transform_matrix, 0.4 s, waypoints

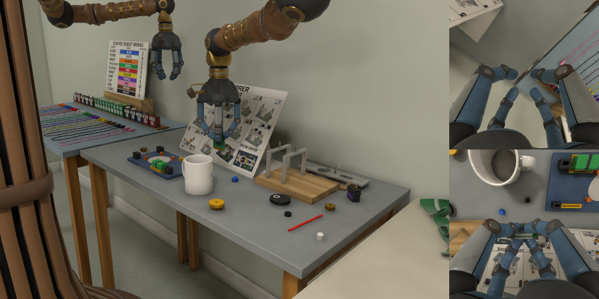R 480 -183 137, 0 0 -100, 71 71 -1, 14, tips 0 -18 178, 16 -3 177, -3 16 177, -17 3 177. L 638 306 267, 0 0 -100, -100 5 0, 42, tips 0 31 179, 31 0 179, 0 -31 179, -31 0 179. Base. Camera -281 -1000 452, 66 68 -31, 72 -69 1
right matrix: -0.707 0.707 -0.003 0.480 0.707 0.707 -0.005 -0.183 -0.001 -0.006 -1.000 0.137; gripper: 0.014; thumb: 0.000 -0.018 0.178; index: 0.016 -0.003 0.177; middle: -0.003 0.016 0.177; ring: -0.017 0.003 0.177
left matrix: -0.055 -0.998 -0.001 0.638 -0.998 0.055 0.000 0.306 0.000 0.001 -1.000 0.267; gripper: 0.042; thumb: 0.000 0.031 0.179; index: 0.031 0.000 0.179; middle: 0.000 -0.031 0.179; ring: -0.031 0.000 0.179
base: 0.000 0.000 0.000

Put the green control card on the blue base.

right matrix: -0.705 0.709 0.000 0.458 0.709 0.705 0.000 -0.065 0.000 -0.001 -1.000 0.111; gripper: 0.000; thumb: -0.002 -0.007 0.172; index: 0.006 0.009 0.170; middle: 0.009 0.002 0.169; ring: -0.004 -0.009 0.169
left matrix: -0.055 -0.998 -0.001 0.637 -0.998 0.055 -0.001 0.307 0.001 0.001 -1.000 0.267; index: 0.031 0.000 0.178; middle: 0.000 -0.031 0.178; ring: -0.031 0.000 0.178
